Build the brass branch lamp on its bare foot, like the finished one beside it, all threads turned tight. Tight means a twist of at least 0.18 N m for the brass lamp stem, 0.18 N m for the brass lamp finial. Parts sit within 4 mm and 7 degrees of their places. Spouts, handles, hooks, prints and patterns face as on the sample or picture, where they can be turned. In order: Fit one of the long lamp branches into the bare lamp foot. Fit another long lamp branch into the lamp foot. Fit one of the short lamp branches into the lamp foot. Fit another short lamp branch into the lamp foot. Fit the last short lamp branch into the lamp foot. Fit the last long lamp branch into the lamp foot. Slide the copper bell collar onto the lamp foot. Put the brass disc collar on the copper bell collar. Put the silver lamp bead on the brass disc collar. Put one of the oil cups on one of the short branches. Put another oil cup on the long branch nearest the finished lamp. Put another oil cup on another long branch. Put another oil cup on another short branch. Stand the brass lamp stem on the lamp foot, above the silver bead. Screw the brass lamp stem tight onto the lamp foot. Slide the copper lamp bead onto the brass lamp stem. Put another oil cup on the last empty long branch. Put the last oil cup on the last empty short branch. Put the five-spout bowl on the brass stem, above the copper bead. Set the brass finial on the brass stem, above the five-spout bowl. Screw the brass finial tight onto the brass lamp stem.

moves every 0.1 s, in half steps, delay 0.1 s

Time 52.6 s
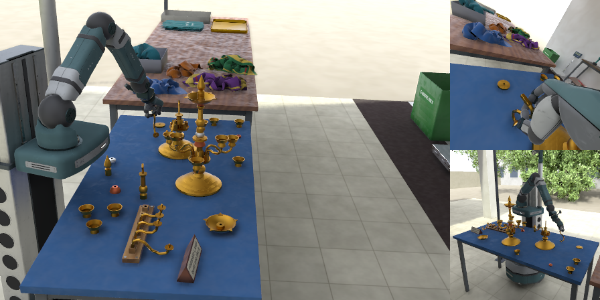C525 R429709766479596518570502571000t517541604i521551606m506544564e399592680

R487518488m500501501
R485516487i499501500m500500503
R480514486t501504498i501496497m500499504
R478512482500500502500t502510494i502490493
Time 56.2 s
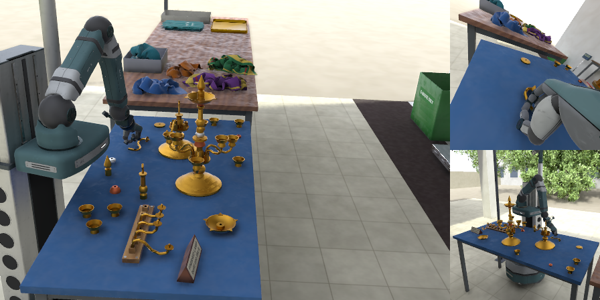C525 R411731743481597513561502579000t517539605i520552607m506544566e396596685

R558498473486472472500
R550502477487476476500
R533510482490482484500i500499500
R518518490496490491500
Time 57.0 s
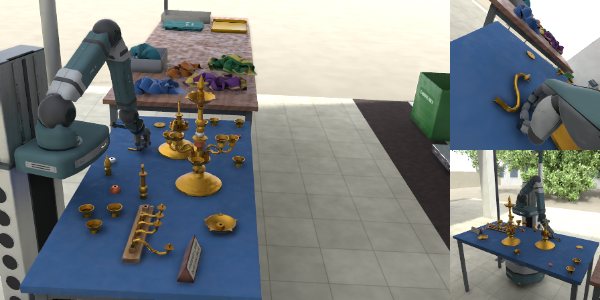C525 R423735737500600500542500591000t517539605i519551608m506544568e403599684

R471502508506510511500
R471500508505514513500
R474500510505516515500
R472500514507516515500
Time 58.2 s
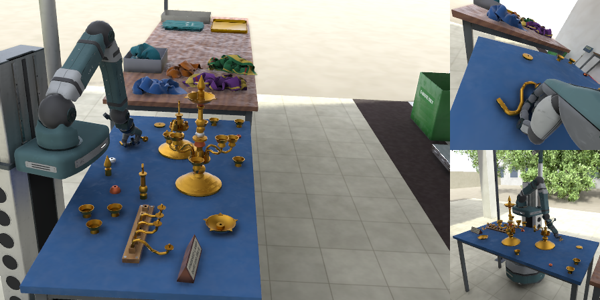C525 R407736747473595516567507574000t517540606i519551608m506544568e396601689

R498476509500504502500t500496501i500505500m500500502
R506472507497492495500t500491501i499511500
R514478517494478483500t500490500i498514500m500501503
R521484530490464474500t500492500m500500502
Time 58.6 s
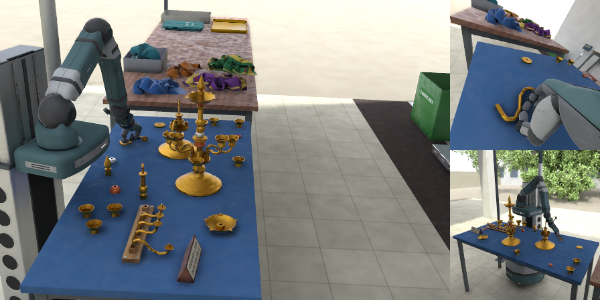C525 R407731750473595515566507575002t517534606i519558608m506544570e395599688

R525484540487454468500i499505500m500499504
R528482545486448464500i500501500m500500502
R531482546485444462500m500499502
R530484543486446464500m500500501
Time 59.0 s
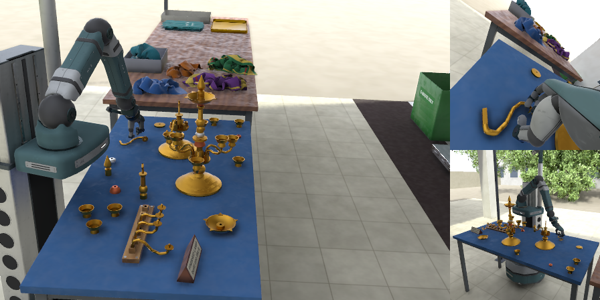C525 R414728758496600499536502593011t517529606i517566608m506544573e395599688

R524488536489454468500t500501500i500499500
R519490529492464475500
R513492520495476485500
R506496511496486491500
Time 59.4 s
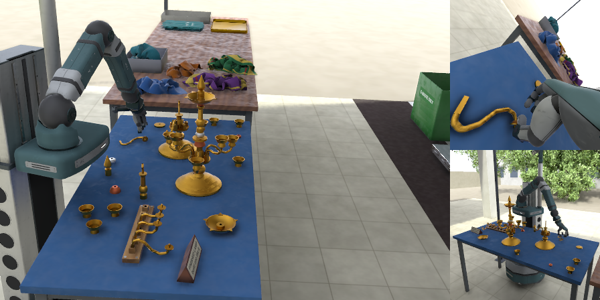C525 R420725765519598493505506600010t517529606i518565608m506544574e396601689

hold
hold
R496502499499494496500
R491508498499488494500
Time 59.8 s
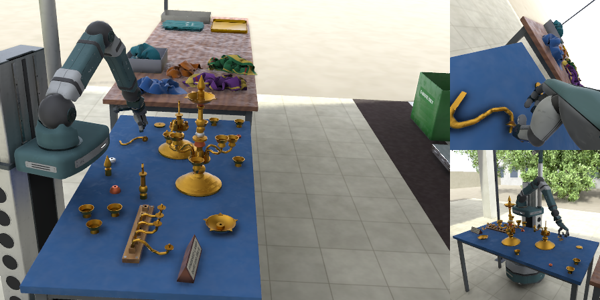C525 R420725766523597493499507600010t517529606i518565608m507544574e395602690

R487518497498482490500
R483524496495478489500
R487528497496486493500
R496530499
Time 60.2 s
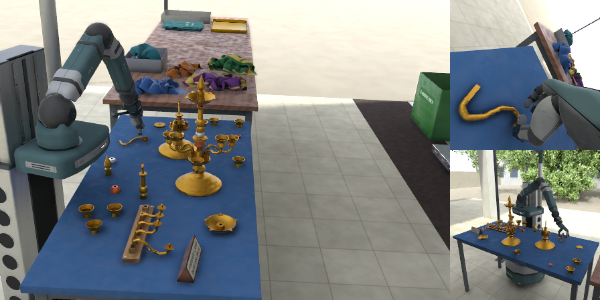C525 R418729766530595494488510599010t517529606i518565608m507544574e394603691

R500524500
R500514500
R500510500
R500506500
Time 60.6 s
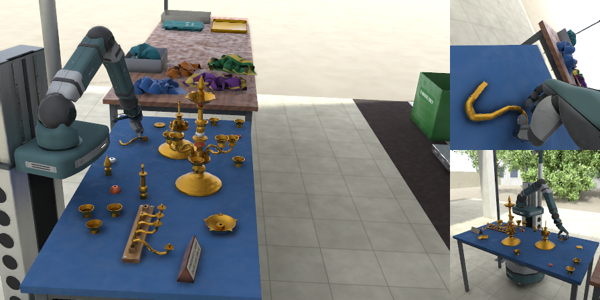C525 R417734766530595494487510599010t517529606i518565608m507544574e395607693

R500502500
Rt500504500i500495500
hold
R500500500i501495500
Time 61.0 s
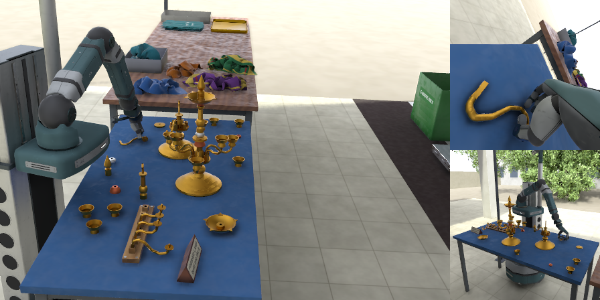C525 R417734766530595494487510599007t517531606i518563608m507544574e395607694

Rt500502500i501495500
Rt500502500i501495500
Rt500502500i500495500
Rt500503500i500495500
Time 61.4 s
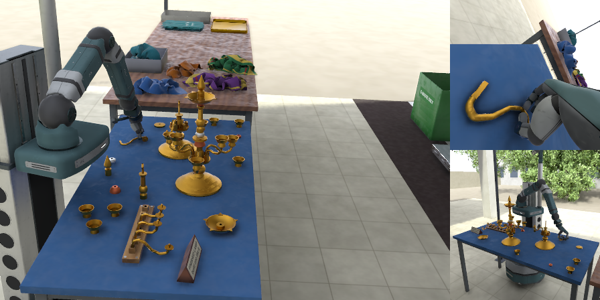C525 R417734766530595494487510599001t517534606i519557608m507544574e395607694

Rt500498500i500499500
Rt501504497i501495496m500500499
Rt501510494i502490493m500500497
Rt502515492i503487491
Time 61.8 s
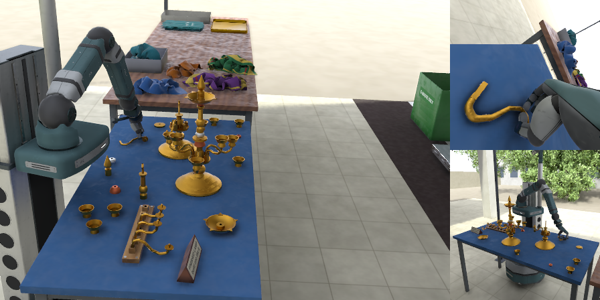C525 R417734766530595494487510599000t518535606i519554607m507544573e395607694

R500494500m500500497
R500488500t502515491i503486491m500500497
R500484498t501512494i502490495m500500497
R500480498t500508496i501492496m500500497
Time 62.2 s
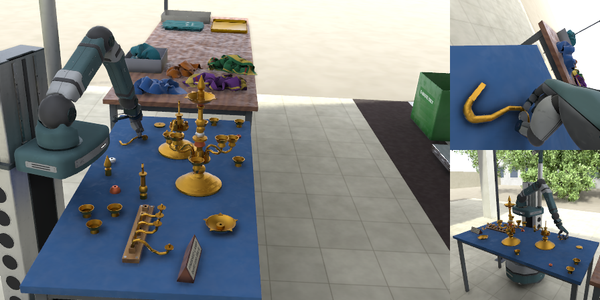C525 R417733766530595494487510599000t518536606i519554607m507544569e395607693

R500470500m500500497
R500462500m500500497
R500464498t500509495i502492495m500500497
R500470500t500510494i502490494m500500497
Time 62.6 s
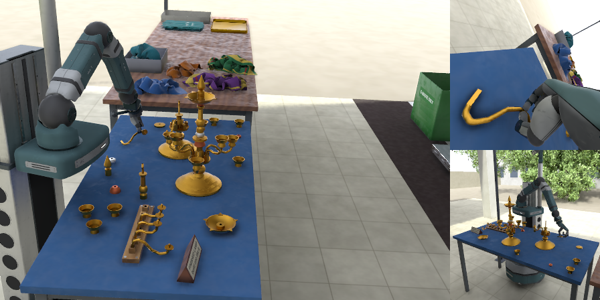C525 R417726766530595494487510599000t518536606i519554608m507544566e394602691

R500484500t501512493i503489493m500501498
R500494500t501513492i502488492m500501498
R500498500t502515492i502486491
hold
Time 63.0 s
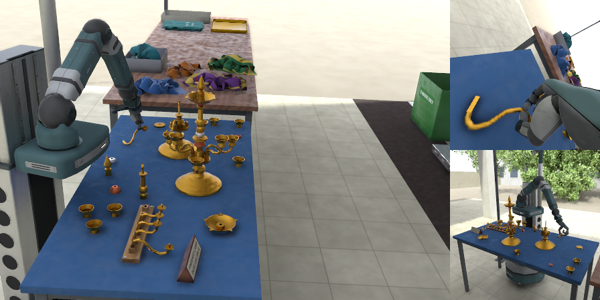C525 R417723766530595494487510599000t518536606i519554608m507545563e393600689

R500498500
R500490500t502514491
R500480500500498498500
R500472498501494496500
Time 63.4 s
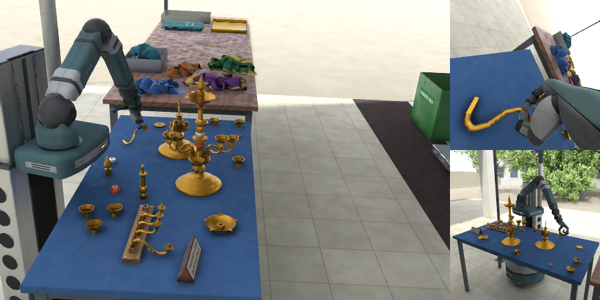C525 R418722766530595494487510599000t518536606i519554608m507545562e393599688

R502468498502490491500
R503468497504476481500
R505466497508464470500
R507464494511452457500
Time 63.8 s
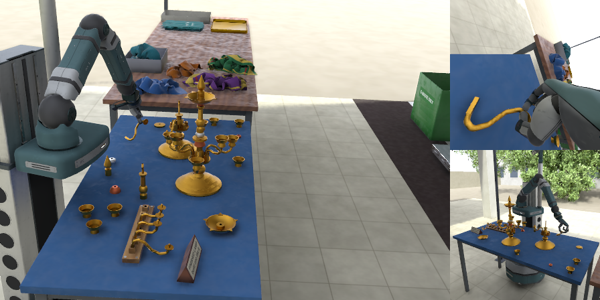C525 R419715766541591502474510596000t518536606i519554608m507545562e392595685

R509460494512446444500
R511462494511444438500
R513466493510446432500
R515466495511448428500
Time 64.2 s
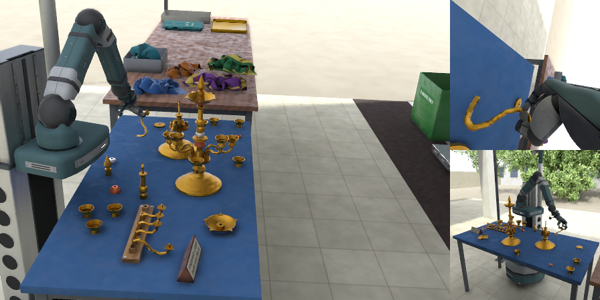C525 R422706766569565532444520580000t518536606i519554608m507545562e390590681

R515468495510452424500
R517470494509458422500
R519472494507462419500
R521470495505468419500
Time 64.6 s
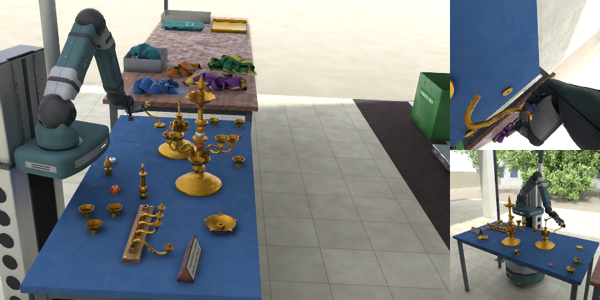C525 R425697766577518561439550561000t518536606i519554608m507545562e390590681

R522470497505474421500
R520474498505482431500
R516480498502488444500
R512486497500494461500
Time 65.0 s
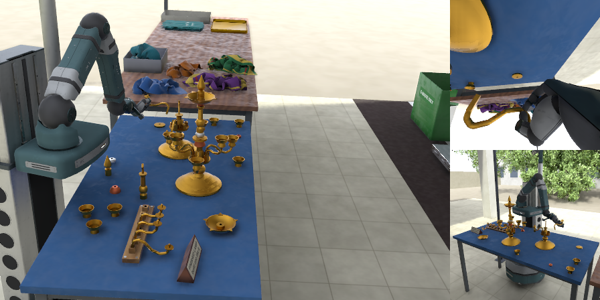C525 R428689766563477574465576554000t518536606i519554608m507545562e393594684

R508490498501496477500
R504494499502498489500
R502498500501500496500
hold
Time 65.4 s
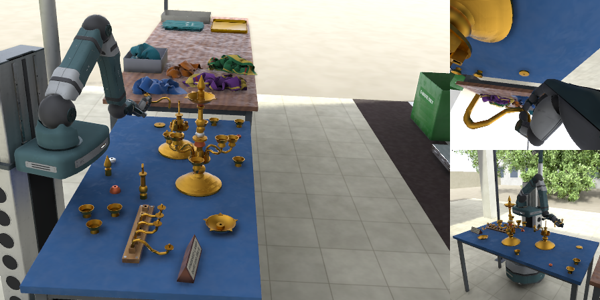C525 R429687766557467575475581554000t518536606i519554608m507545562e394595685

hold
hold
B494500499
B483500498
B470500496
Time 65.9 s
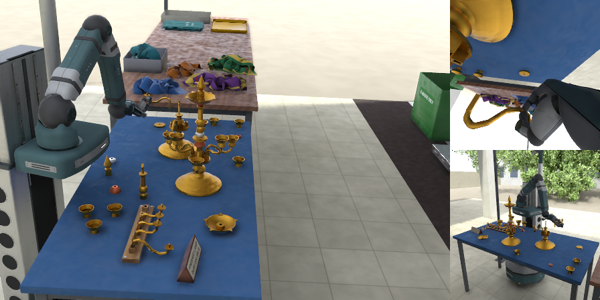C525 R429687766557467575475580554000t518536606i519554608m507545562e394596685

B460500494
B451500492
B444501491
B439501490
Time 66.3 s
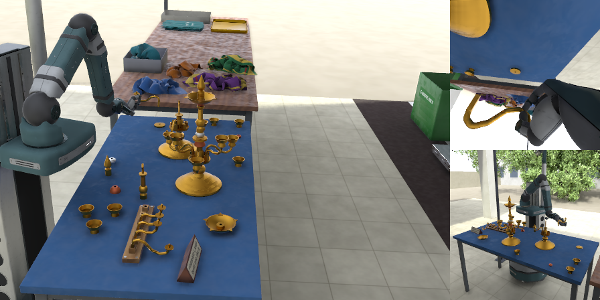C525 R415687770558467574476580554000t518536606i519554608m507545562e379596690

B437501492
B437500493
B439500492
B443501491
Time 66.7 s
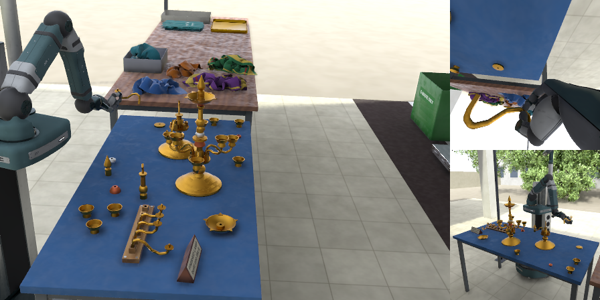C525 R392687777560467573478580555000t518536606i519554608m507545562e354596698

B450501492
B459500495
B469500497
B481500497
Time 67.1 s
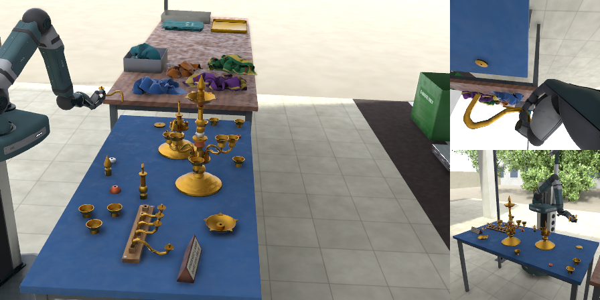C525 R374687783562467571479581556000t518536606i519554608m507545562e335596705

B492500498
hold
hold
hold
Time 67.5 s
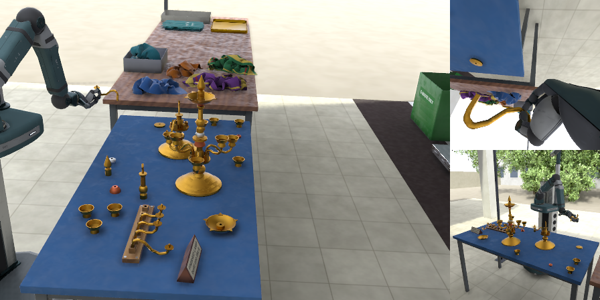C525 R371687785562467571480580556000t518536606i519554608m507545562e330596707

hold
R510496498500502500500
R521492493500504498500
R539486489500508498500t500514492i503486490
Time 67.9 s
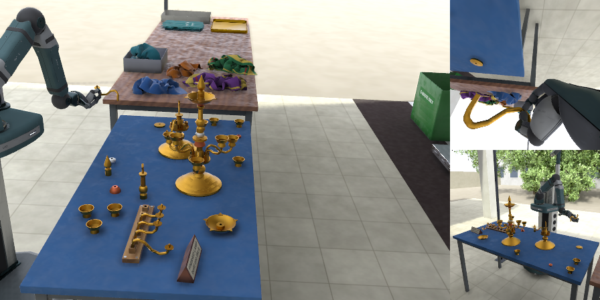C525 R372687784563467571480580556000t518536606i519554608m507545562e330595706

R558482483498510498500
R579480478498514498500
R597478474500518500500
R606482470498520502500
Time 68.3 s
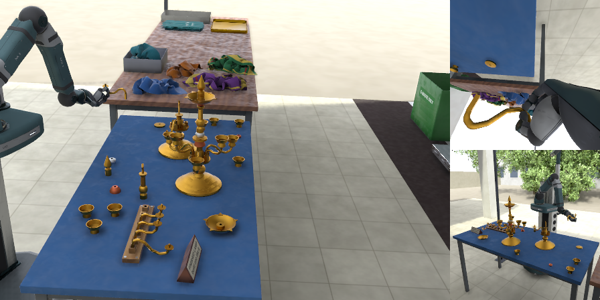C525 R384683781567467566485581556000t518537606i519554608m507545562e335594703

R610488470498520502500
R612492469500520502500
R614498469501520504500
R613502467501520504500
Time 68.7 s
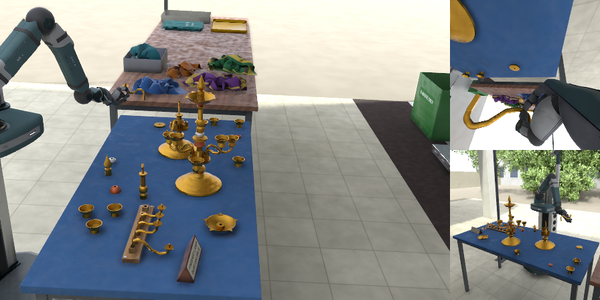C525 R408681775577468555493581558000t518537606i519554608m507545562e343594698

R613506467501520504500
R610512468501518504500
R598518472500516502500
R573528480500512502500
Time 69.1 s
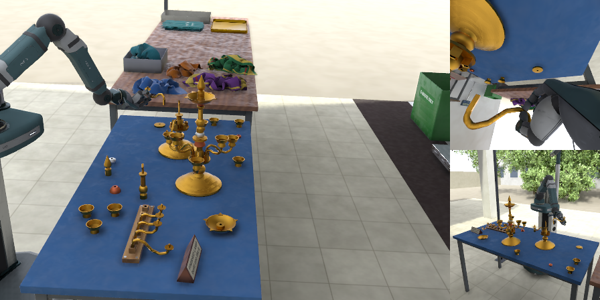C525 R433682767585470543499581559000t518537606i519554608m507545562e353599695

R544536486
R521534491500504500500
R505524497
R500514498
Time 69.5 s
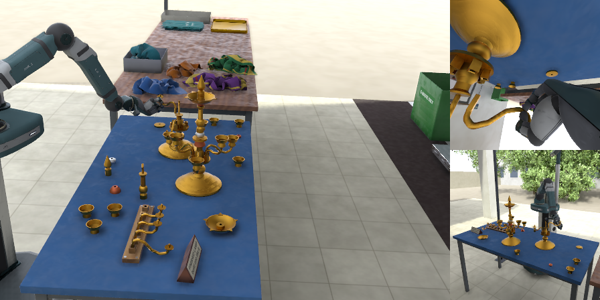C525 R444689764588470538502580559000t518537606i519554608m507545562e359607696

hold
hold
hold
R498502500498500502500
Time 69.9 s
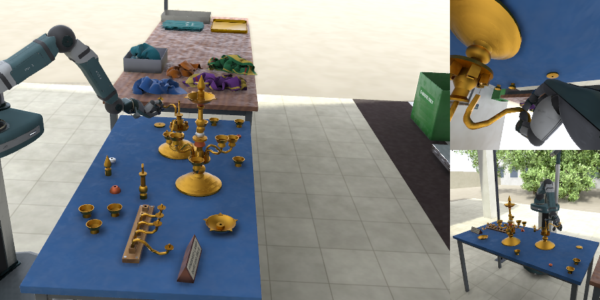C525 R444691764588470538502580559000t518537606i519554608m507545562e360608696

R498506500497500505500
R498510500495500507500
R496510501496500509500
R496510501496500509500
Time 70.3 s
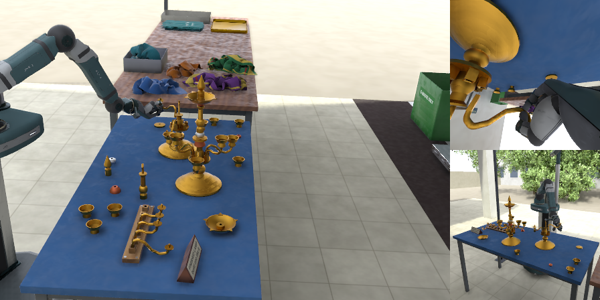C525 R444693764589475538498582558000t518537606i519554608m507545562e359608696

R498508500497500507500
R500504500498500502500
R500500500
hold
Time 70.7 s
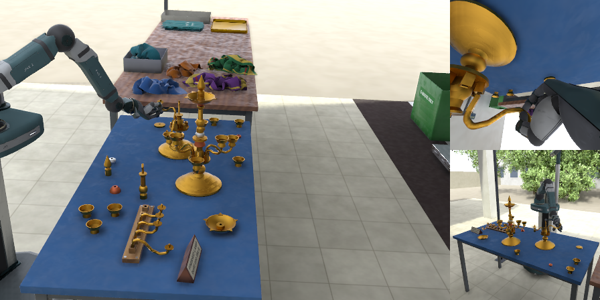C525 R443695764590479539495583556000t518537606i519554608m507545562e359607696

hold
R500504500
R500508498498500502500
R500506498
R500502498
R502502498
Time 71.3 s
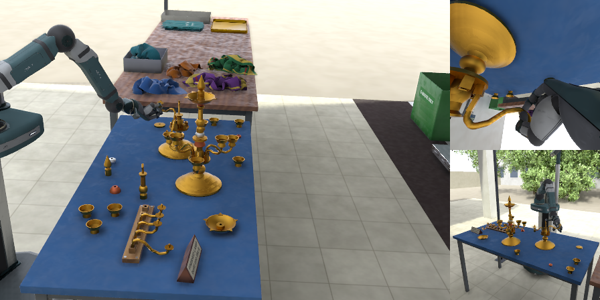C525 R443696764590480539495583556000t518537606i519554608m507545562e359608696

R503502497
R502504498500500498500
R500504498497498497500
R500506498495498497500t501513493i503485489
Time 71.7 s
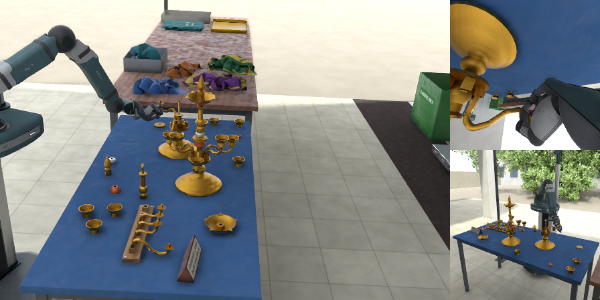C525 R443697764590479538495583556000t518537606i519554608m507545562e360608696

R498506498
R498506500497498497500
R498508500495498497500
R498508500495498497500
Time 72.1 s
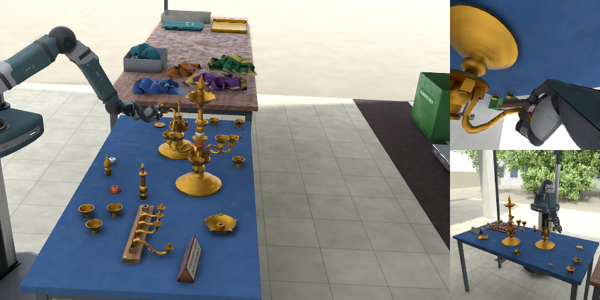C525 R443698764589478540496585553000t518537606i519554608m507545562e360609697

R498506498497498497500
hold
hold
hold
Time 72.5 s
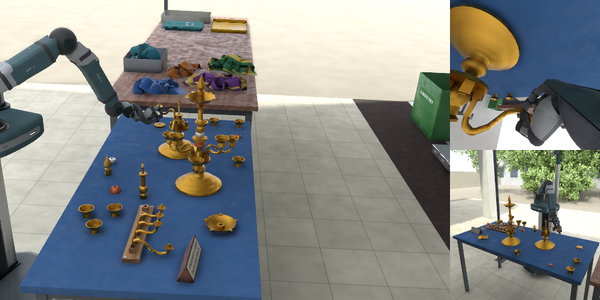C525 R443699764588478542498586551000t518536606i519554608m507545562e360610697

R500496500
R500492500
R500488500
R500488500
R500492500
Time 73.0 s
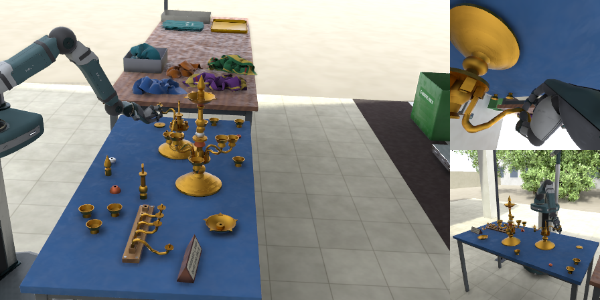C525 R443698764588478542497586551000t518537606i519554608m507545562e360609697

hold
hold
R502494500505502503500
R503490503510504506500
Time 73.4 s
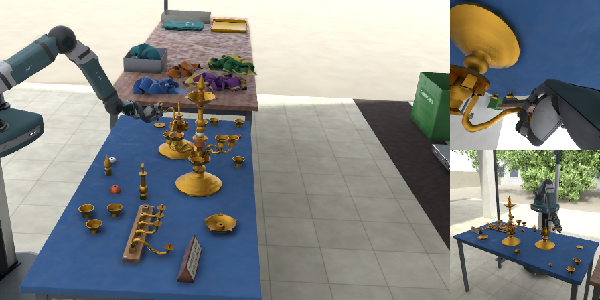C525 R443697764588478542497586551000t518537606i519554608m507545562e360609697

R503488505512504508500
R503488503511504506500
R502492502507502505500
hold
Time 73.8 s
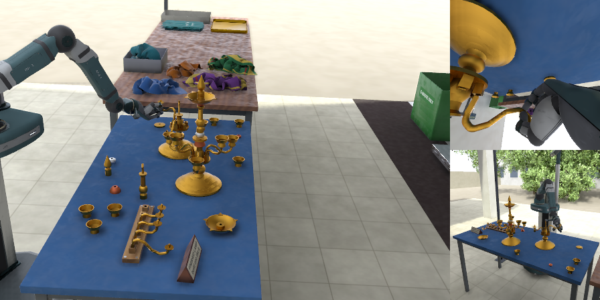C525 R444695765590479537495581558000t518537606i519554608m507545562e359608697

hold
hold
R500504500498500498500
R500510500
R500508500498500500500
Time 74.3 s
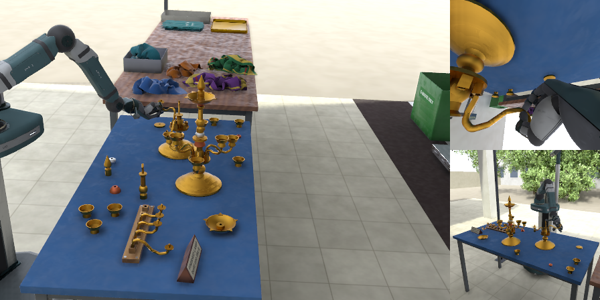C525 R444695765591479537495581559000t518537606i519554608m507545562e359608697

R500504498
R502502498
hold
R502504498498500498500
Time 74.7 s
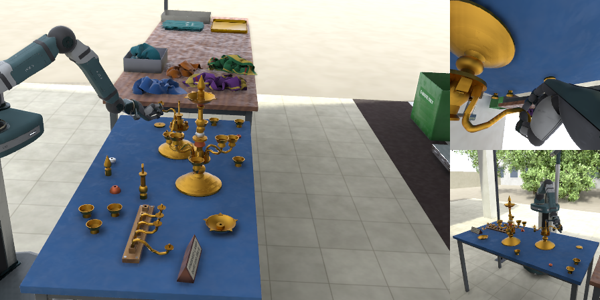C525 R444696765591480537494581558000t518537606i519554608m507545562e360609697

R499504496
R500504498498498498500
R498506500497498497500
R498508500495498497500
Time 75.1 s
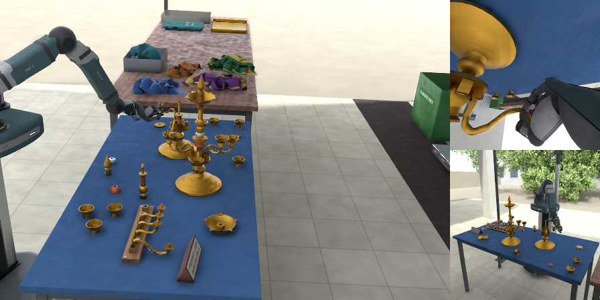C525 R444697764590479538495582557000t517537606i519554608m507545562e360609697

R498508500495498497500
R498506498495498497500
R498506498
hold
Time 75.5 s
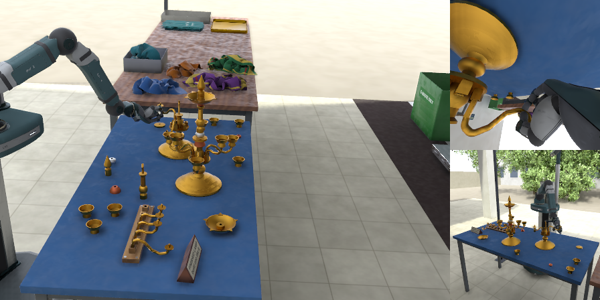C525 R443699765589478540496584554000t517537606i519554608m507545562e360611697

R500502500
hold
hold
R500494500
